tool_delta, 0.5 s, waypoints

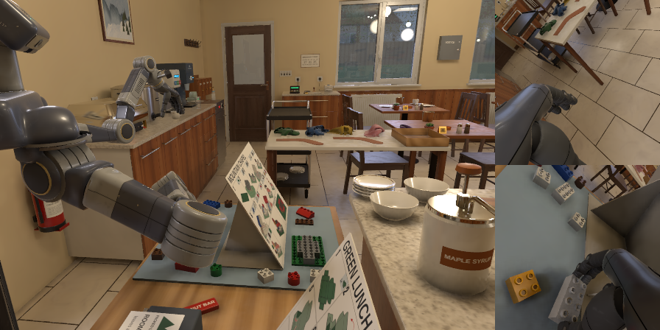R -146 496 877, 11 99 -5, 42 0 91, 58, tips 15 11 124, 24 83 125, 6 83 125, -10 40 61, -21 40 55. L -337 191 1473, 0 100 0, -55 0 -83, 96, tips 15 12 123, 21 -106 124, 4 -106 125, -13 -107 122, -28 -104 102. Base. Camera 548, -1 29 96, 100 3 0

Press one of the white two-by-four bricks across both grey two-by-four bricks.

R437431437502500500485t502535493i499482498m499483497r500501497l500501497 L500501499 B500500500
